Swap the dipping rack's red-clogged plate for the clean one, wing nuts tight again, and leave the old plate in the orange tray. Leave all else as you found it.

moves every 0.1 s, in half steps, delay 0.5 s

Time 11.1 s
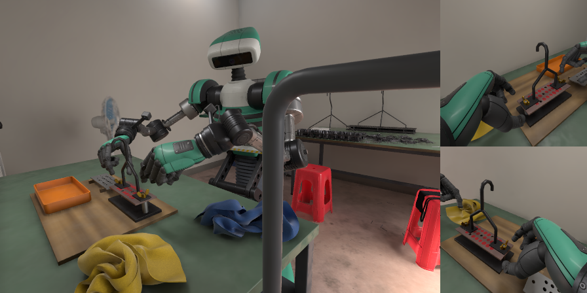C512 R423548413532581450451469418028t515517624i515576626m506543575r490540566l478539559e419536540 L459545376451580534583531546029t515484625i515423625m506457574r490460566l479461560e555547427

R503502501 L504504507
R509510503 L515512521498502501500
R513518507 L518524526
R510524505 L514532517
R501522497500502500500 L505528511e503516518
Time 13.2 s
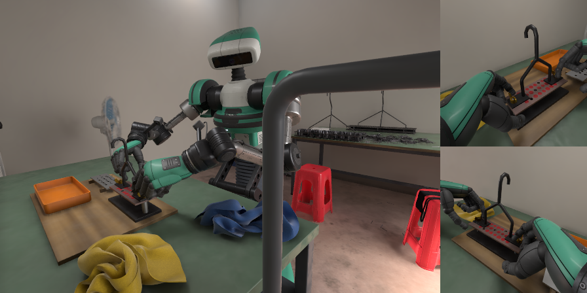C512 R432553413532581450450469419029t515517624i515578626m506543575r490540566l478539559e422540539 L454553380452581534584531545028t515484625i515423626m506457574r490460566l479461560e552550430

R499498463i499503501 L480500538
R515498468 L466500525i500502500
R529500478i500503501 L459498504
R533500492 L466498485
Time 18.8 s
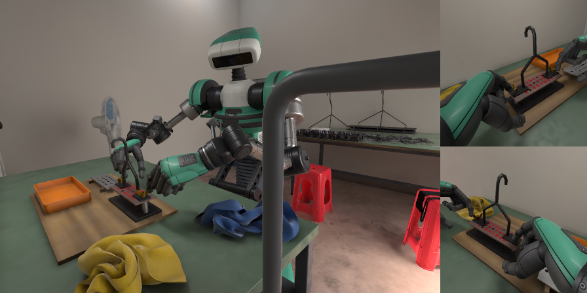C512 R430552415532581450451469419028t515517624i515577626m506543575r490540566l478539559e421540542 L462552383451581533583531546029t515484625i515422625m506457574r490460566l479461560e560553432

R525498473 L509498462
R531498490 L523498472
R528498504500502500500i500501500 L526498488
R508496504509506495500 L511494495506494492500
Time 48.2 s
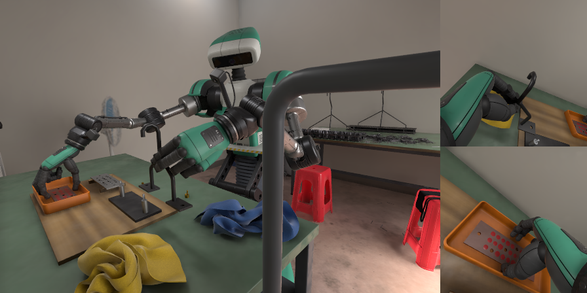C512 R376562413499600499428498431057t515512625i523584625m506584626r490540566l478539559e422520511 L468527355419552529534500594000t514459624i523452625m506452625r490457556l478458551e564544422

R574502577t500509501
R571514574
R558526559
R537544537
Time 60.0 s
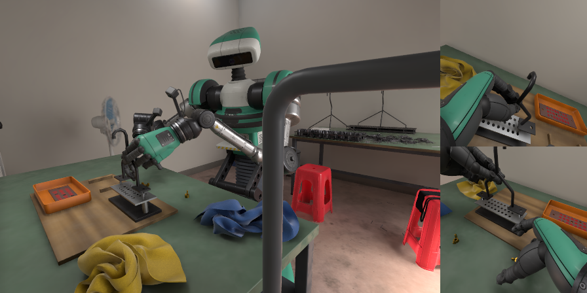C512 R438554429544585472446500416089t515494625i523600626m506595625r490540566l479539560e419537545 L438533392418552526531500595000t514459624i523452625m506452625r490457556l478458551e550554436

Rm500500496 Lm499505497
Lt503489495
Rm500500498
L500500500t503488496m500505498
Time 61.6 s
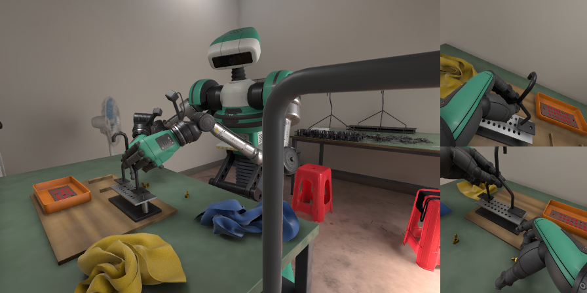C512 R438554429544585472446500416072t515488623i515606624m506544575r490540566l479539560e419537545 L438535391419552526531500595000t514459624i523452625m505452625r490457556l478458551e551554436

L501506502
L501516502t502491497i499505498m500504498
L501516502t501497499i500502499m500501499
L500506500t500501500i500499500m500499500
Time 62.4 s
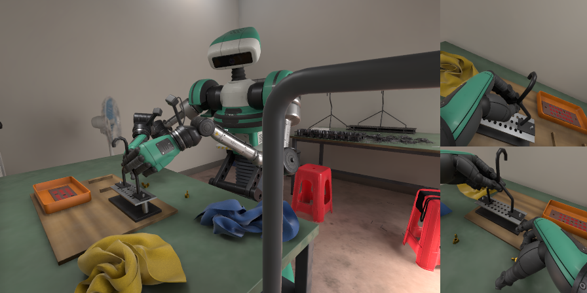C512 R438554429544585472446500416072t515488623i515606624m506544575r490540566l479539560e419537545 L438538391418551526531500595000t514459624i524452625m505452625r490457556l478458551e552556437

L538474488t500512500i501484500m500487500r500501502l500500503
L540472488t501518500i500480500m501481500r500502506l500501503
L527480492t502523499i500481500m501477498r500501504l501502506
L510494497t501519500i500483500m501481500r501503504
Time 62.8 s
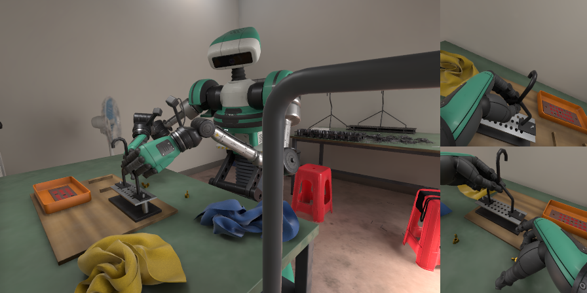C512 R438554429544585472446500416072t515488623i515606624m506544575r490540566l479539560e419537545 L439538391418551526531500595000t514461624i523449625m505449625r490457556l478458551e552556437

L500500500500502500500t500516500i500484500m500484500r500501505l500500503
L498500501t500510500i500487500m500490500l500500502
Lt500505500i500492500m500494500r500499503
Lt500501500m500497500l501500501
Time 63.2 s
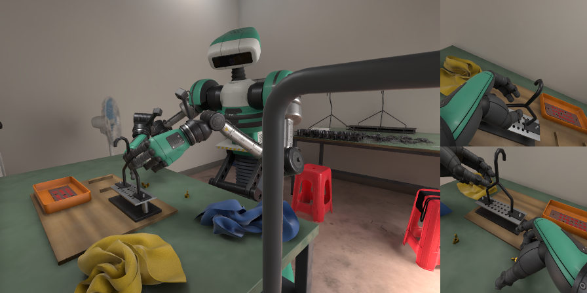C512 R438554429544585472446500416072t515488623i515606624m506544575r490540566l479539560e419537545 L446533389418551526531500595036t515480624i524429625m506428625r490459561l478460555e556555435

Ll501500501
Lt500501500i499497500m500504499
Lt500506501i496492501m499518492
Lt500512500i493487500m499539473
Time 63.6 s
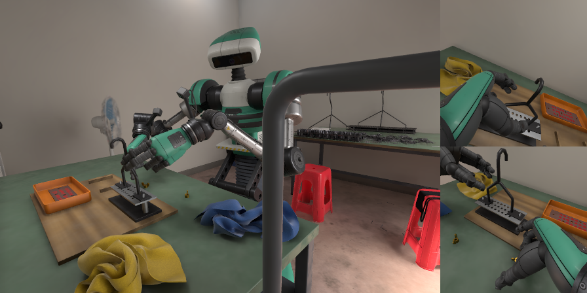C512 R438554429544585472446500416072t515488623i515606624m506544575r490540566l479539560e419537545 L446533389419552527531500595069t515496624i524412625m506412625r490460565l478461559e556555435

Lt500514499i493488498m500539459
Li495492498m501524464
Lm501508479
hold
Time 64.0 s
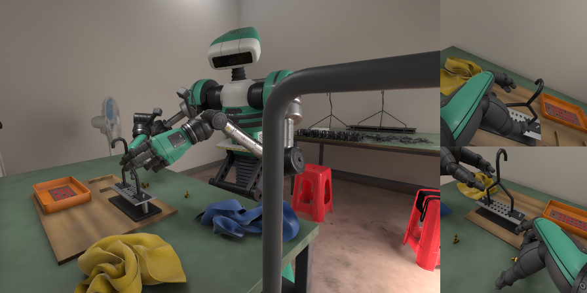C512 R438554429544585472446500416072t515488623i515606624m506544575r490540566l479539560e419537545 L446533389419552527531500595070t515497624i523409625m506414624r490460566l479461560e556555435

Lm500500494
hold
hold
Rt500502501i500499501 L520500502495514497500t500494501i500507502
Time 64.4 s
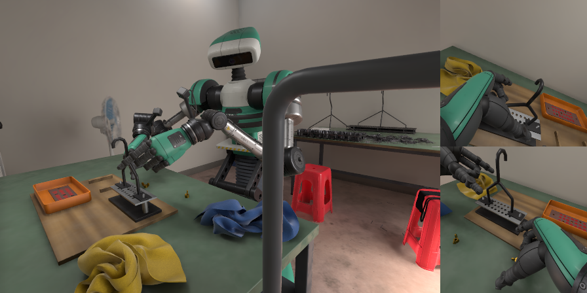C512 R438554429544585472446500416072t515488623i515606624m506544575r490540566l479539560e419537545 L446533389419552527531500595071t515511623i516395624m506456582r490460566l479461560e556555435

Rt500507502i500493502 L539502505491528492500t500489501i500513502
Rt500511501i500489501 L551502503489534491500t500485501i500516501
Rt500513501i500486501 L549502503489536491500t500487500i500512500
Rt500511500i500488500 L548502506489536491500t500488500i500511500
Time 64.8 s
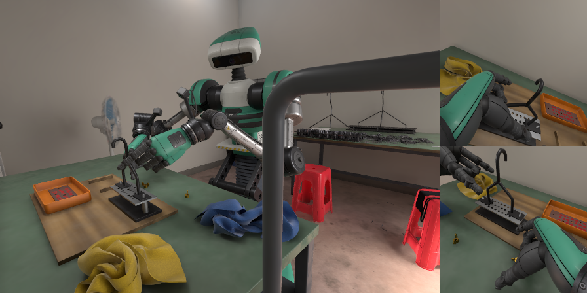C512 R438554429544585472446500416072t515488623i515606624m506544575r490540566l479539560e419537545 L446533389419552527531500595071t515512623i515394624m506456574r490460566l479461560e556555435

Rt500510500i500488500 L546502507489536491500t500487500i500512500
Rt500511500i500488500 L542506508489536491500t500487500i500512500
Rt500511500i500488500 L537510510489536491500t500489500i500512500
Rt500510500i500488500 L531514513489536491500t500491500i500512500
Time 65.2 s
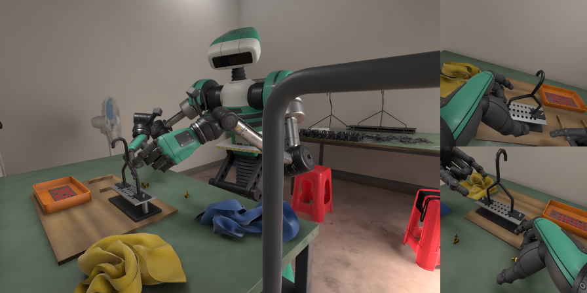C512 R438554429544585472446500416055t516499625i515593625m506544575r490540566l479539560e419537545 L455534390429558539551504586048t515497624i515411625m506456574r490460566l479461560e565552430

Rt500509500i500488500 L526518515489536491500t500492500i500511500
Rt500509500i500490500 L520522517489536491500t500491500i500506500
Rt500509500i500494500 L516526518489534491500t500499499i500503499
Rt500501499 L510532520488534489500t501495499i501508498m500500499r500500499l500500499
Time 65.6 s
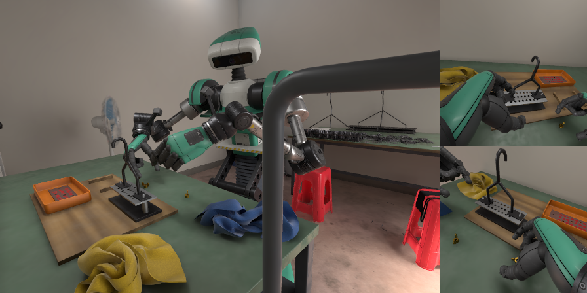C512 R438554429544585472446500416034t515512625i515578626m506544575r490540566l479539560e419537545 L464536392445567550571507570026t515482624i515425626m506456574r490460566l479461560e570548426

R500500500t500505499i500493499m500500499r500500499l500500499 L507534523488536489500t500498500i499501500m500500501r499500500l500501500
R501510502t500502500i500499500m501500500r499500500l500501500 L503536524489536491500t500496500i500503500m501500500l500500499
R499520503t500504500m500501500 L501538525489534491500t500492498i500506498m500500498r500500498l500500498
R499526503t500501500i500502500m500500501r500500501l500500501 L500544525489534491500t499500500i500499500m500500501r501500500l501500500
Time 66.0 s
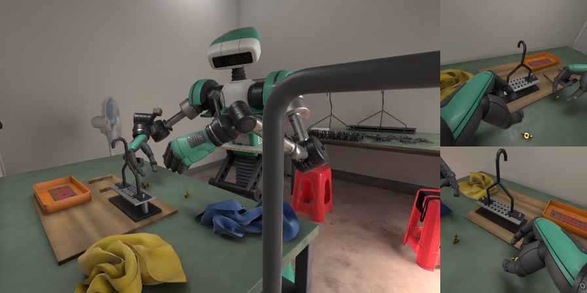C512 R438554429544585472446500416017t515523625i515566626m506543574r490540566l479539560e419537545 L470541396463574556587507549012t515473624i516435625m506456574r490460566l479461560e570546424

R499524503t500504499i500496499m500500499r501500500l501500500 L499544523489530491500t500502501i499496501m500500501r500500501l500500501
R501516502t499502500i499500500m500499500 L501544516492522494500
Rt500503499i500498499 L501540510497512497500l500500501
R500500500t500500501i500503500r499500500 L501526504i500499500
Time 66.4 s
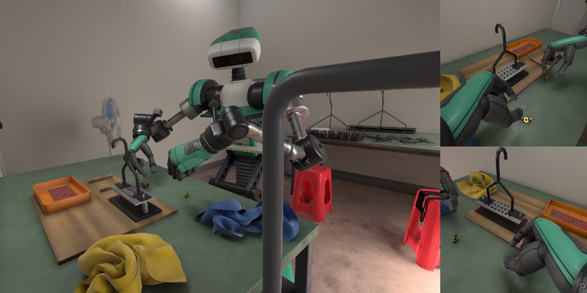C512 R438556429544585472446500416012t516526624i516563625m507543574r490540565l479539559e420538545 L471548400480580556596504528008t515470624i516438625m506456574r490460566l479461559e568544423

hold
L500500500498500501500
L500500500
hold
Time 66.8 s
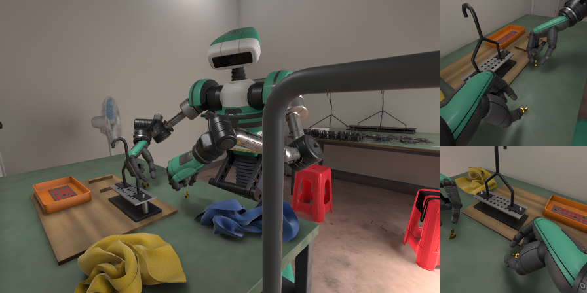C512 R437560429544585472446500416009t515529624i515562625m506543574r491540566l479539559e420539547 L472558404495585553600500509009t515471624i515437625m506456574r490460566l478461559e565544423

hold
hold
R487500506499496498500
R474500510499494498500
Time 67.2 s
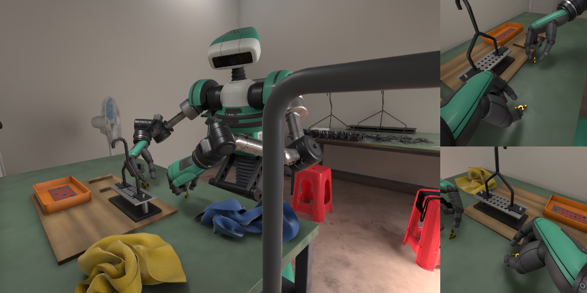C512 R437560429544585472446500416010t515529625i516564625m506543574r490540566l479539559e420539547 L472560404495585553600500508009t515471625i515436625m507456574r490460566l479461560e565545423

R464502513500492500500
R471500513498492501500
R480500508
R493500504500498500500
hold
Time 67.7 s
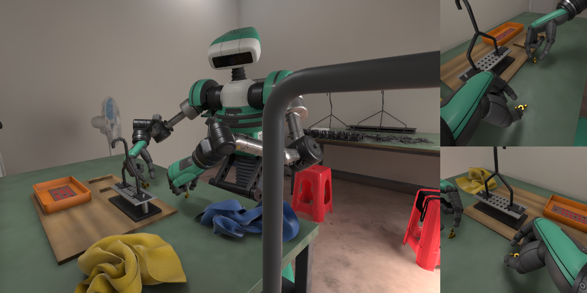C512 R436560430545585472447500415010t515529625i516564625m506543574r490540566l479539559e420539547 L472560404495585553600500508009t515471625i515436625m507456574r490460566l479461560e565545423

hold
hold
hold
R499510498500498500500t500503500i500497501e498498501 L502510499t500497500i500501500
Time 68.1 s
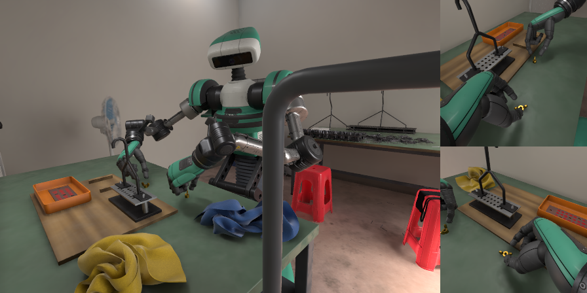C512 R431560432546585474451500413010t515529625i516564625m506543574r490540566l479539559e419537550 L472560404495585553600500508009t515471625i515436625m507456574r490460566l479461560e565545423

R501522497t500506499i500498500m500500499e498500501 L501522497t501493499i501505499m500500498r500500498l500500498
R500526500500498500500t500503500i500499500m500501500 L501526497t500498500i500501500m499500500r501500500l501500500
R500520500i500499500 L500520500t500495499i500504499m500500499r500500499l500500499
R500510500 L500510500500498500500t499501500i499499500m500500501r500500501l500500501
hold
Li500499501
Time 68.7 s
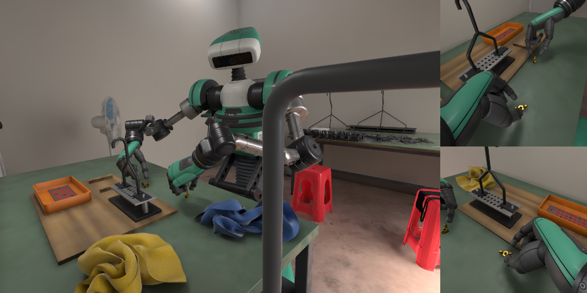C512 R431561432547585474452500412009t515529625i516564625m506543574r490540566l479539559e419537550 L472561404495585553600500508009t515470625i515437625m507456574r490460566l479461560e565545423

R500500500t500504500i500497500 Lt500498501
Rt499506500i500494500 Lt500496500i500503500
Rt500506500 Lt500495500i500505500
Rt500506500i501494500 Lt500494500i500505500
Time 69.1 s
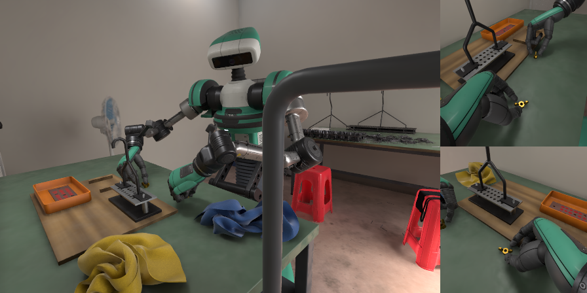C512 R431565432547585475453500412006t515532625i516562626m506544574r490540566l479539559e419537550 L472565404495585553600500509002t515465624i516440625m506456574r490460565l478461559e565546424

Rt500506500i501494500 Li500505500
Rt500504499i501496499 Lt500495500i501505500
Rt500507497i501492497m500500498r500501498l500500499 Li501505500
Rt501508497i501492497m500500497r500500497l500500497 Lt501495498i501504498
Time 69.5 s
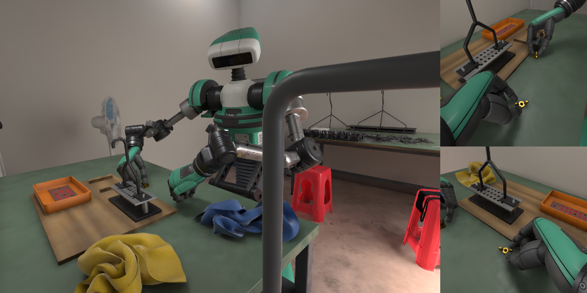C512 R431566432547585475453500412000t515536625i516558626m506544574r490540566l479539559e419538550 L472565404495585553600500509001t515465625i516440625m506456574r490460566l478461560e565546424

Rt501509497i501491497m500500497 Lt501491497i501508497m500500497r500500497l501499498
Rm500500497r500500497l501500497 Li501507497
Rm500500497r500500497 Li501508497m500500497r500500497l501500497
Rm500500497l500500498 Lm500500497r500500497l500500498
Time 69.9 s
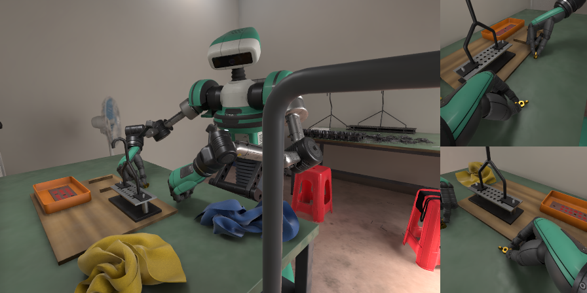C512 R431565432547585475453500412000t515540625i516554626m506544574r490540565l479539559e419537550 L472565404495585553600500509000t515460625i516445626m506456574r490460566l478461560e565546424

Rm500500497r500501497l500500498 Lm500500497r500500497l500500498
Lm500500497r500500497l500500498
Ri501492497m500500497l500501498
R501494502 L500494500m500500497r500499498l501499498
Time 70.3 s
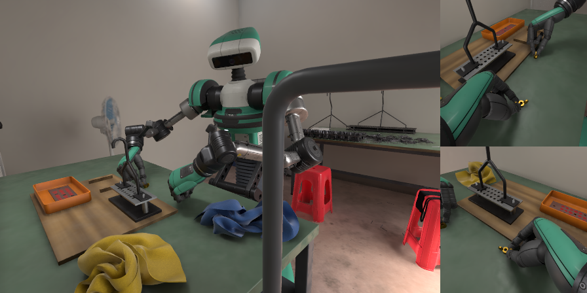C512 R431565432547585475453500412000t515540625i516554626m506544570r490540562l479540556e419538550 L472565404495585553600500509000t515459625i516445626m506456572r490460564l479460558e565546424

R500466500m500500498r500501499 L500470500
R499432498 L500438500
R497410490500508500500 L496414493500498500500m500499498r500499498l500499498
R496410480500518500500 L488410483500494500500
R492432469500528500500 L470428459500484500500
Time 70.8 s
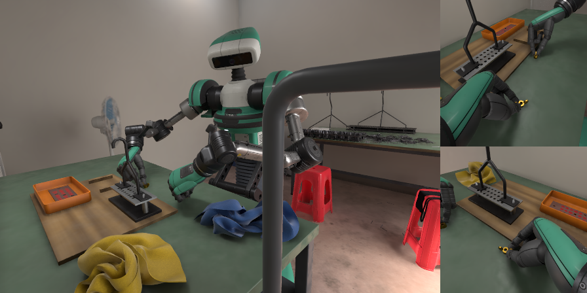C512 R431565432547585475453500412000t515540625i516554626m506544567r490541559l479540553e419538550 L472565404495585553600500509000t515459625i516445626m506456568r490460560l479460555e565546424

R489462459500534500500 L453456437500474500500
R488484455500538500500 L445480423500468500500
R488494455501538502500 L441494420500466500500
R488498455501538502500 L443502419500466500500
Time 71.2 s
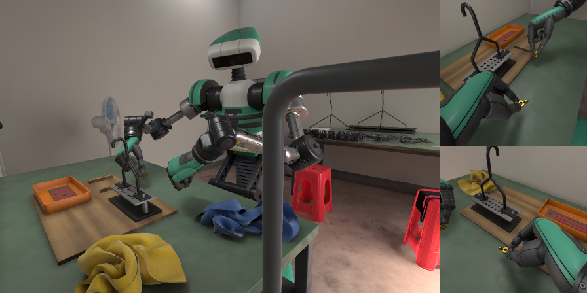C512 R430552430546585473449500414000t515540625i516554626m507544565r490542558l478541553e417534546 L471552403494585553599500510000t515459625i516445626m506455565r490459558l479459553e562541420

R490500455500540500500 L448506426498468501500
R490500455500540500500 L463514449498478501500
R491502457501538502500 L481522472498488501500
R491512465501530502500 L494518487498494501500
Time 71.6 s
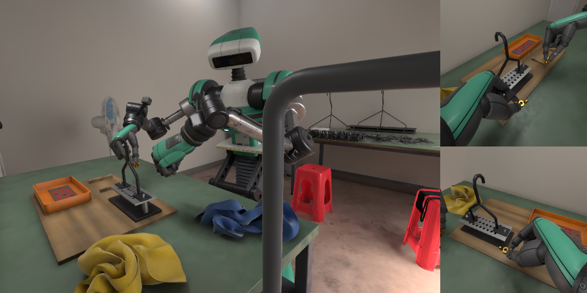C512 R428544423539584464432500426000t515540625i516554626m507544565r490542558l478541553e418534539 L463544392487585552597500525000t515459625i516445626m506455564r490459557l479459552e555536418

R497520476501522502500 L499508496
R496516489
R499506498498504501500
hold
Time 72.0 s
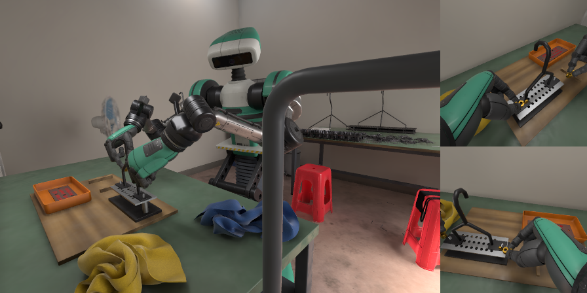C512 R425544413528585455415501448000t515540625i516554626m507544565r490542558l478541553e421535527 L452545377477584549590500544000t515459625i516445626m506455564r490459557l479459552e546529417

hold
R503502501 L501502502
R503506503 L503506501
R503510503 L503508501
